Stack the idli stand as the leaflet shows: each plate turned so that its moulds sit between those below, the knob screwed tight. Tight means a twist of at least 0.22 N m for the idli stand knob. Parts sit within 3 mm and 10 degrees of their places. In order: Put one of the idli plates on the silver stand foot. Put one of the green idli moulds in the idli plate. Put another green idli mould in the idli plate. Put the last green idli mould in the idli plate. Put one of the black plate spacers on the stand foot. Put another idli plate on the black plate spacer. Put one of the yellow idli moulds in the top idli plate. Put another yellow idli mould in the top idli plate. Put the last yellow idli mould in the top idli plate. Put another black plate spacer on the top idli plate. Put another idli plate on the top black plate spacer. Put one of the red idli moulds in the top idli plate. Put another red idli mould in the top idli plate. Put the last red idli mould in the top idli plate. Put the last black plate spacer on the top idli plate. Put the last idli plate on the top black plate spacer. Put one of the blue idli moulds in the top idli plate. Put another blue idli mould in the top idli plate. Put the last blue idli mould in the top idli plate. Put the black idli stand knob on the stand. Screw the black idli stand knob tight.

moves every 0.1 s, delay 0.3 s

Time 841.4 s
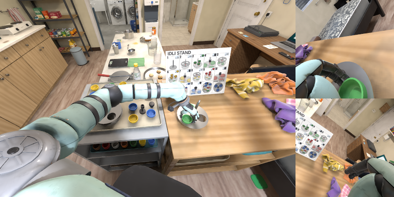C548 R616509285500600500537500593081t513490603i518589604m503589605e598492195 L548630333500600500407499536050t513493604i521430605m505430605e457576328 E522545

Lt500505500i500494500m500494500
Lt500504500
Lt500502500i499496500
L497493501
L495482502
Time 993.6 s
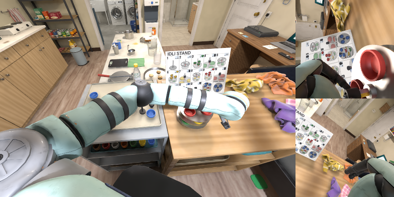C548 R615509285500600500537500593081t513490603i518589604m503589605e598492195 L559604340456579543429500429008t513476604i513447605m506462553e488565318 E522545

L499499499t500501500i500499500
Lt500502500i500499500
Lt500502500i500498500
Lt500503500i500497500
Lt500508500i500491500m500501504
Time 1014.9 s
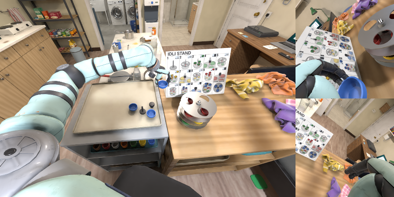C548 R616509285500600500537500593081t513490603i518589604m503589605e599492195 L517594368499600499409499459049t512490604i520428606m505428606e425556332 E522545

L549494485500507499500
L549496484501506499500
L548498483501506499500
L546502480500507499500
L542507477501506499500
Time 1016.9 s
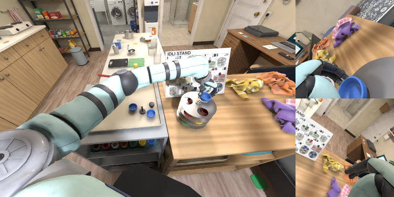C548 R615509285500600500537500593081t513490603i518589604m503589605e598492195 L568601349500600499402500482049t513490604i520428606m505428606e474560328 E522545

Lt500502500i500498500m500498500
Lt500502500i500498499m500498499
Lt500503500i500497500m500497500
Lt500507500i500495500m500495500
Lt500506500i500497500
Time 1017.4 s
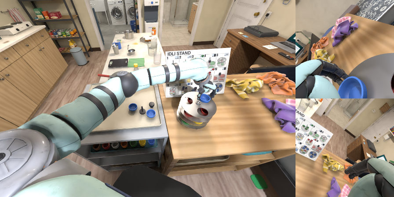C548 R615509285500600500537500593081t513490603i518589604m503589605e598492195 L568603349500600499402500482053t513492605i520426606m505427606e474562328 E522545

hold
Lm501500500
Lm501501499
L497498500
hold
L497499499
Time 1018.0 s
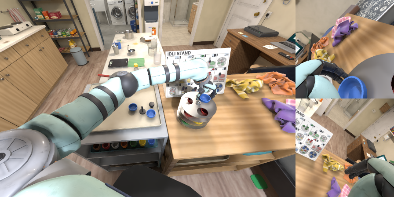C548 R615509285500600500537500593081t513490603i518589604m503589605e598492195 L568603349500600499402500482064t513499605i520422606m505422606e474562328 E522545

L498499499
hold
L499496500
L498486501
L496476505501499500500
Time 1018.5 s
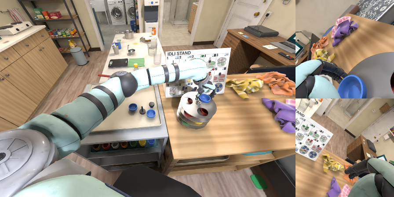C548 R615509285500600500537500593081t513490603i518589604m503589605e598492195 L567603350500600499402500482064t513499605i520422606m506423605e473562328 E522545

L487475517501496500500e493483506
L476480528500493500500t500503500i500497500m500497500
L464491527500492500500t500504500i500496500m500496500
L455503520500491500500
L451510510500491500500
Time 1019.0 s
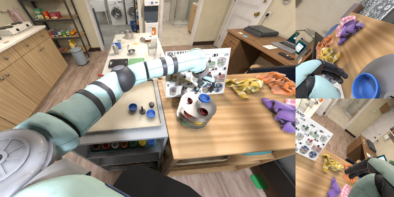C548 R615510285500600500537500593081t513490603i518589604m503589605e598492195 L563595355500600500402500478064t513499605i520422606m506423605e471557330 E522545

L449514502500491500500
L450517495500491500500
L452519490499491500500
L453521487499491501500
L454522485499491501500
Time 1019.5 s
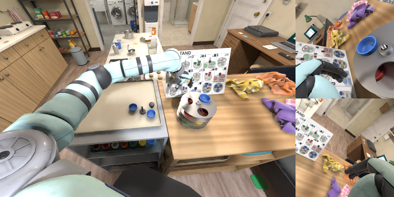C548 R616510285500600500537500593081t513490603i518589604m503589605e599492194 L539599362500600501408501462072t513503605i520418606m506419605e449558334 E522545

L455523483499491500500
L457524481500491500500
L459526480500491501500
L462526481499492501500
L470522484499493500500
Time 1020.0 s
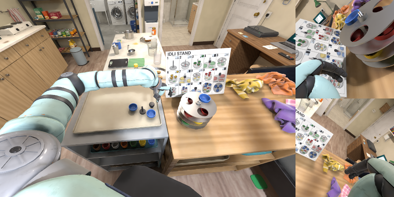C548 R616510285500600500537500593081t513490603i518589604m503589605e599492195 L514611355501600501416501446072t513503605i520418606m506419605e423564331 E522545

L479517489500495500500
L490509494
hold
hold
L500499499
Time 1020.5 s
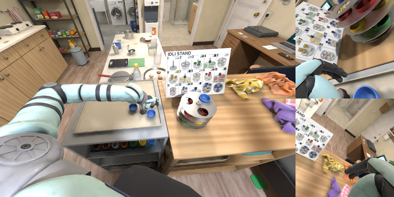C548 R616509285500600500537500593081t513490603i518589604m503589605e599492195 L498624347500600501423501436072t513503605i520418606m506419605e407569323 E522545

L499501499
L500510500499499500500
L501519500t500497500i500502500m500503500
L501521500t500495500i500504500m500504500
L500518500i500504500m500505500
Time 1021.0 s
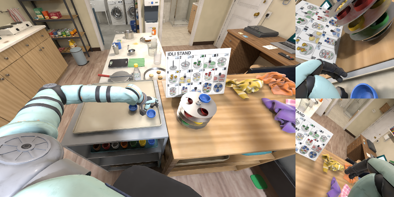C548 R616510285500600500537500593081t513490603i518589604m503589605e599492195 L498625347500600500423500436072t513503605i520418606m506419605e407570322 E522545

L500510499t500496500i500504500m500505500
Lt500495500i500504500m500505500
Li500504500m500505500
Lt500496500i500504500m500505500
Lt500496500i500504500m500505500
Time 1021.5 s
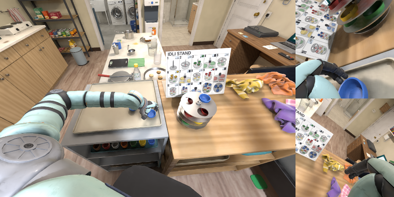C548 R616510285500600500537500593081t513490603i518589604m503589605e599492195 L498634347500600500424500435061t513498605i520423606m506425605e409576321 E522545

Lt500496500i500504500m500505500
Lt500501500i500504500m500499500
Li500504500m500499500
L499499499i500505500
Lt500495500i500501500m500503500
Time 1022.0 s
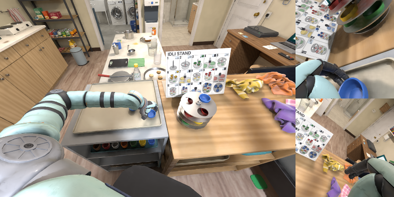C548 R616510285500600500537500593081t513490603i518589604m503589605e599492195 L498634347500600500424500435052t513494605i520429605m506430605e409576321 E522545

Lt500490500i500501500m500505500
Lt500486499i499503499m500506499
L500499499
Lt501488499i499506500m500506499
Lm500507499
L500499500
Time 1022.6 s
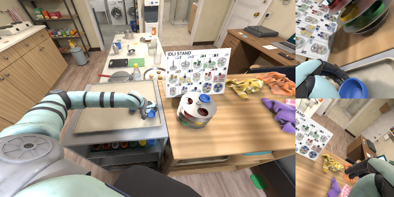C548 R616510285500600500537500593081t513490603i518589604m503589605e599492195 L498634347500600500424500435050t513493605i520430605m506430605e408576321 E522545

hold
L500499499
L500491499
L500478499
L504465498
L511454496
L520451493
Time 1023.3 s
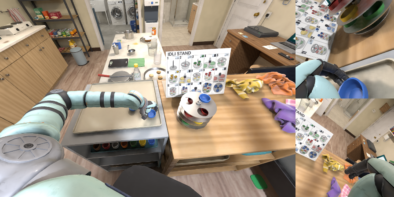C548 R616510285500600500537500593081t513490603i518589604m503589605e599492195 L499633347500600500424500435049t513493604i520431606m506430605e409575321 E522545

L528455490
L536460488
L541466487e542484518
L544472486
L547476484
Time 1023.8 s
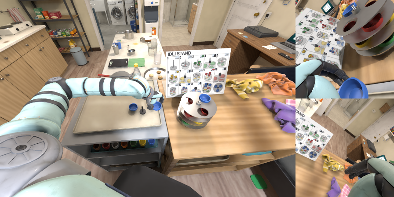C548 R616509285500600500537500593081t513490603i518589604m503589605e599492195 L507611345500600500424500435049t513493604i520431606m506430605e415565327 E522545

L548480484
L549484483
L550490483
L550496484
L544500486
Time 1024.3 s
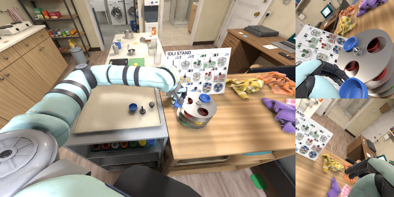C548 R616509285500600500537500593081t513490603i518589604m503589605e599492195 L532596337499600500424499435049t513493604i520431606m506430605e441557335 E522545

L533504488
L520505493
L507502497
hold
hold
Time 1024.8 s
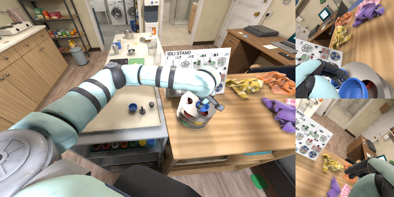C548 R616509285500600500537500593081t513490603i518589604m503589605e598492195 L557595329499600499424499435049t513493604i520431606m506430605e467556331 E522545

hold
hold
L499507502
L499515503
L499515502
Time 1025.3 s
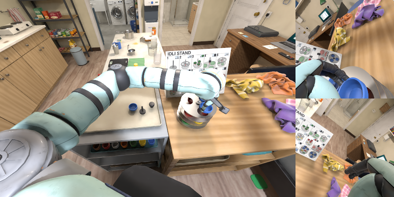C548 R615509285500600500537500593081t513490603i518589604m503589605e599492195 L560596329500600500424500435049t513493604i520431606m506430605e469556331 E522545

L498512500t500491500i500504500m500505500
L498506499t500497500i500501500m500502500
L499502500t499500500i500499500m500499500
L499501500t500501500i500498500m500498500
Lt500501500i500497500m500497500
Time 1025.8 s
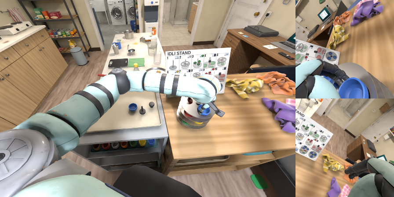C548 R615509285500600500537500593081t513490603i518589604m503589605e598492195 L560602330500600500424500435050t514493604i520431606m506431605e468561330 E522545

Lt500502500i500497500m500497500
Lt500505500i500494500m500493500
Lt500504500m500493500
Li500496500m500493500
hold
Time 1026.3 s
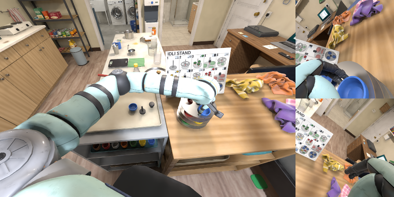C548 R616509285500600500537500593081t513490603i518589604m503589605e598492195 L560603330500600500424500435054t513495604i520428606m506428605e468561330 E522545

Lt499500500m499500500
L498491500m500501500
L496479500m500502500
L484474504t500504500i500495500m500497500
L467476510
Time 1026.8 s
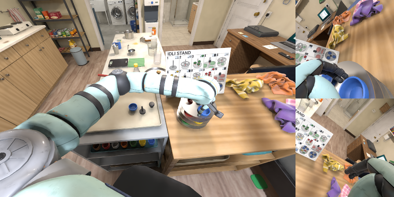C548 R615509285500600500537500593081t513490603i518589604m503589605e598492195 L560603330500600500424500435065t513499604i520423606m506421605e468561330 E522545

L454484515
L447495517
L446502517
L447506517
L448509517
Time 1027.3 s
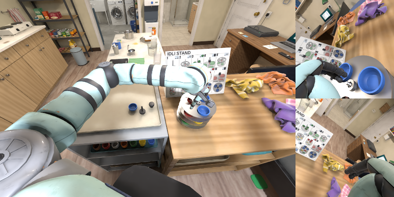C548 R615509285500600500537500593081t513490603i518589604m503589605e598492195 L547593334501600500424500435072t513503604i520418606m505419605e456555334 E522545

L449512516
L449514516
L449516516
L450518516
L451520516
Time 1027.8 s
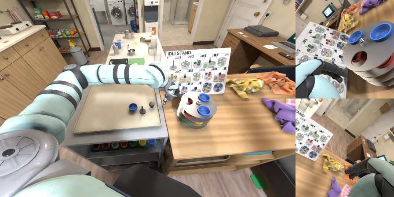C548 R616509285500600500537500593081t513490603i518589604m503589605e599492195 L519597343501600500424501435072t513503604i520418606m505419605e427557333 E522545

L452521516
L453523515
L455525515
L457527514
L462526512
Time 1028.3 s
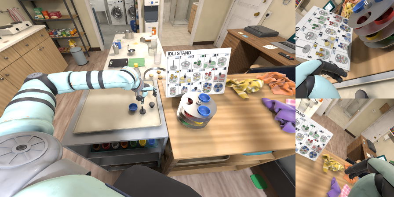C548 R616509285500600500537500593081t513490603i518589604m503589605e599492195 L492608352500600500424500435072t513503604i520418606m505419605e402558322 E522545

L471522508
L482514505
L493505502
hold
hold
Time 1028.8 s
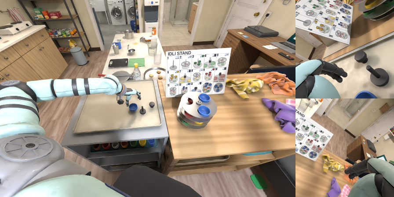C548 R616509285500600500537500593081t513490603i518589604m503589605e599492195 L471622360500600500424500435072t513503604i520418606m505419605e390558312 E522545

hold
hold
hold
hold
hold
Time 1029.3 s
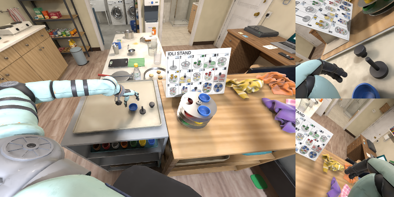C548 R616509285500600500537500593081t513490603i518589604m503589605e599492195 L469624360500600500424500435072t513503604i520418606m505419605e390558312 E522545

L502509497
L503520497t500497500i500501500m500503500
L502521498501500500500t500495500i500503500m500505500
L500516498t500495500
L500509498t500495500i500503500m500505500
Lt500495500i500503500m500505500
Lt500495500m500505500
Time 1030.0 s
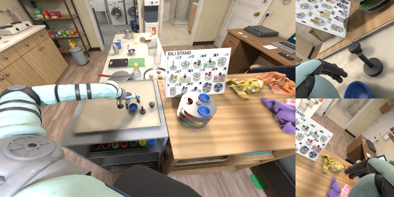C548 R616509285500600500537500593081t513490603i518589604m503589605e599492195 L470631360500600500424500435068t513501605i520419606m505421605e391563312 E522545

Lt500495500i500503500m500505500
Lt500495500i500503500m500505500
Lm500505500
Lt500501500i500503500m500499500
Li500503500m500499500
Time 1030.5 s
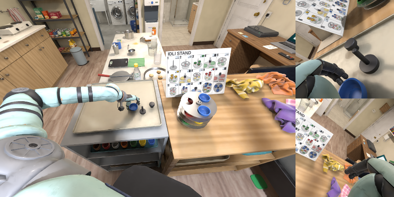C548 R616509285500600500537500593081t513490603i518589604m503589605e599492195 L470634359500600500424500435055t513494605i520424606m505428605e391565312 E522545

hold
Li500503500
Li500503500
Li500504500
hold
Lt500498500i500499500m500501500
Lt500493500i500500499m500503500
L500498499t500488499i499502499m500505499
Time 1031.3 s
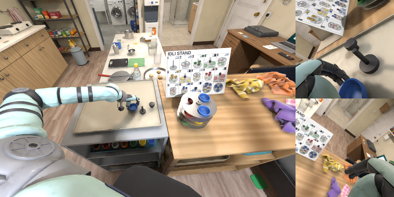C548 R616509285500600500537500593081t513490603i518589604m503589605e599492195 L470634359500600500424500435053t513495604i520430606m505428605e391565312 E522545

L500486499i499505500m500505499
L501472499t500489499i499507500m500507499
L509460498i500508500m500508499
L517453496t501489500
L527454494
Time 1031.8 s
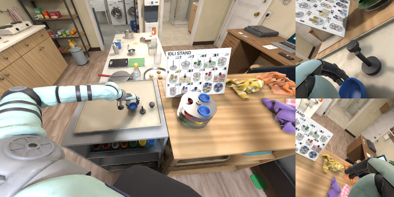C548 R616509285500600500537500593081t513490603i518589604m503589605e599492195 L470630359500600500424500435050t513492604i520430605m505429605e391564311 E522545

L535459493
L542465492
L545470491
L548475491
L550479491
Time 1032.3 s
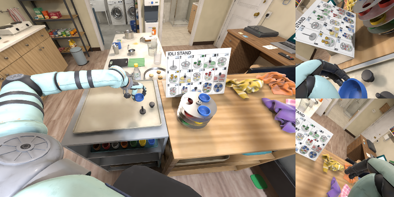C548 R616509285500600500537500593081t513490603i518589604m503589605e599492195 L484607357500600500424500435049t513493605i521431606m505430605e395555317 E522545

L551482490
L551485489
L551488489
L552492490
L552496490
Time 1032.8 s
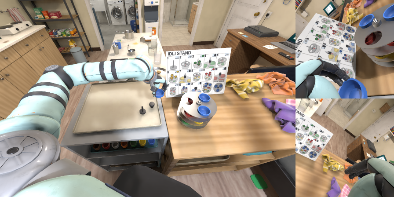C548 R616509285500600500537500593081t513490603i518589604m503589605e599492195 L511596352500600500424500435049t513493605i521431606m505430605e417556330 E522545

L550500490
L541503492
L530504494
L515503496
L503500499
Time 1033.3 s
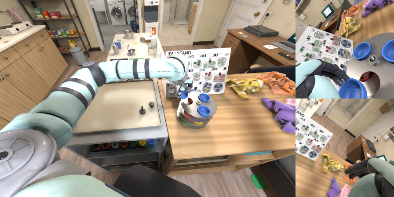C548 R616509285500600500537500593081t513490603i518589604m503589605e598492195 L540594347499600500424499435049t513493605i521431606m505430605e445556335 E522545

hold
hold
L498499499
L499499499
hold
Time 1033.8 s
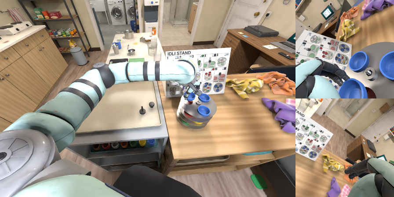C548 R615509285500600500537500593081t513490603i518589604m503589605e599492195 L546595346500600500424500435049t513493605i521431606m505430605e454557334 E522545

L498499499
hold
hold
hold
hold
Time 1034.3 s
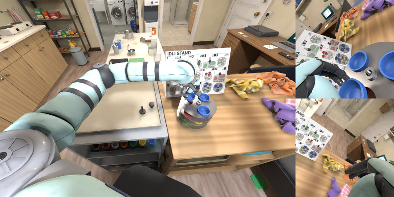C548 R616509285500600500537500593081t513490603i518589604m503589605e598492195 L546596346500600500424500435049t513493605i521431606m505430605e454557334 E522545

L499507499
L500515498
L500515499
L499511499t501490499i499504499m500504499
L499505499t500497500i500501500m500501500
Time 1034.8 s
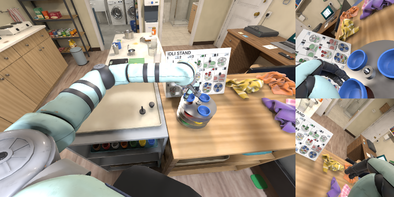C548 R616509285500600500537500593081t513490603i518589604m503589605e599492195 L546598346500600500424500435049t513493605i521431606m505430605e454558334 E522545

L499502499t500501500i500499500m500499500
Lt500501500i500499500m500499500
Lt500502500i500498500m500498500
Lt500502500i500497500m500498500
Lt500506500i500493500m500494500
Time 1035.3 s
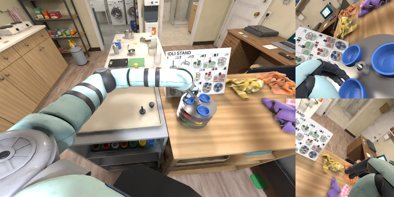C548 R616509285500600500537500593081t513490603i518589604m503589605e599492195 L547603346500600500424500435051t513494605i521430605m505429605e454561333 E522545

Lt500505500
Lt500503500
Li499498500
hold
L498498500
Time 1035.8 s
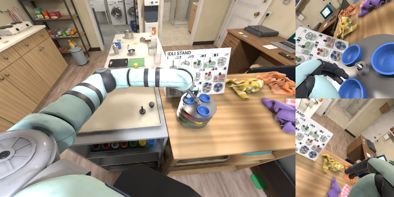C548 R616509285500600500537500593081t513490603i518589604m503589605e599492195 L547603346500600500424500435063t513499605i521424605m505423605e454561333 E522545

hold
hold
L498498499
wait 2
L498485500
L494473501500499500500
L480474506500497500500
L465482512500495500500t500498500i500502500m500503500
L455495515499494500500t500496500i500505500m500505500
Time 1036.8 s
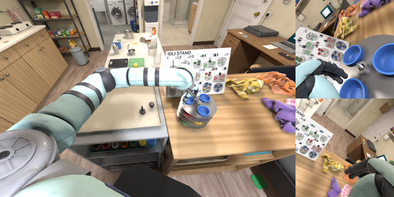C548 R616509285500600500537500593081t513490603i518589604m503589605e599492195 L546600346500600500424500435064t513499605i520422605m505423605e453560334 E522545

L451509517499494500500
L452519517500494500500t500496500i500504500m500504500
L456525516500494501500t500499500i500501500m500501500
L459529514500494501500t500495500i500502500m500503500
L461532513500494500500t500501500i501500500m500501500
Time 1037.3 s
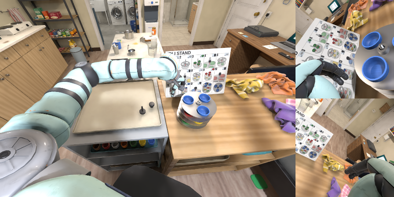C548 R615509285500600500537500593081t513490603i518589604m503589605e599492195 L528595353501600500430500429057t513496605i520426605m505426605e436556335 E522545

L464535512500494500500t500496500i500502500m500503500
L467536511500494500500t499500500i500501500m500499500
L474531508500495500500t500499500
L483523505500496500500
L491512502
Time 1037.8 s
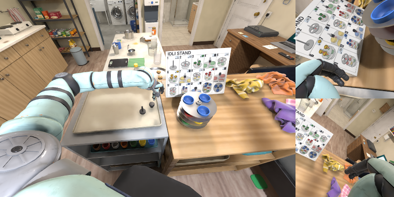C548 R616509285500600500537500593081t513490603i518589604m503589605e599492195 L506612361500600500439500421052t513494605i520428605m505429605e418564329 E522545

L497503500
hold
hold
hold
hold
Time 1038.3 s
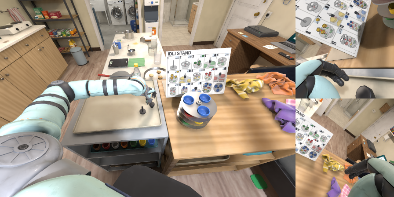C548 R616509285500600500537500593081t513490603i518589604m503589605e599492195 L498623364500600500443500418051t513493605i520429605m505428605e413569325 E522545

L500498499
L501498499
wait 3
L501510499
L503521498500500501500t500498500i500503500m500503500
L503521498t500496500i500504500m500505500
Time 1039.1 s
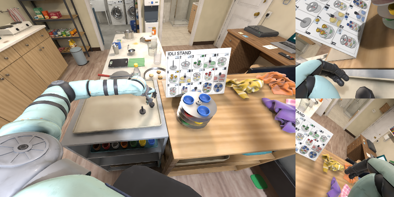C548 R616509285500600500537500593081t513490603i518589604m503589605e599492195 L498623364500600500443500418051t513493605i520429605m505428605e413569325 E522545

L502516499i500505500
L500510499t500496500i500505500m500505500
Lt500496500i500505500m500505500
Lt500496500i500505500m500505500
Lt500496500i500505500m500505500
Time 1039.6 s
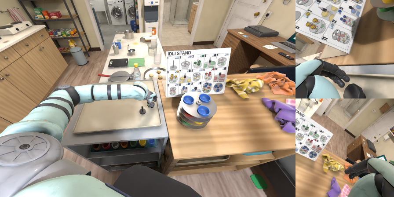C548 R616509285500600500537500593081t513490603i518589604m503589605e599492195 L499632364499600500443499418045t513490605i520432605m505432605e416574325 E522545

Lt500496500i500505500m500505500
Lt500495500i500505500m500505500
Lt500495500i500506500m500505500
L499499499t500498500i500501500m500501500
Lt500494499i500503499m500502499
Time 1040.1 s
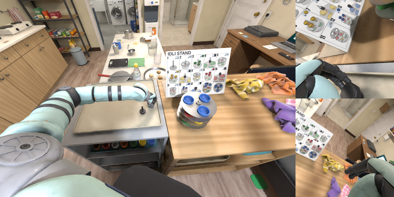C548 R616509285500600500537500593081t513490603i518589604m503589605e599492195 L499633363499600500443500418033t513485605i520439605m505439605e416575324 E522545

Lt501489497i499504498m500504498
Lt501488497i499506498m500505498
hold
L501491499t500488498i499507499m500506498
L503478498
L510467495e505482508
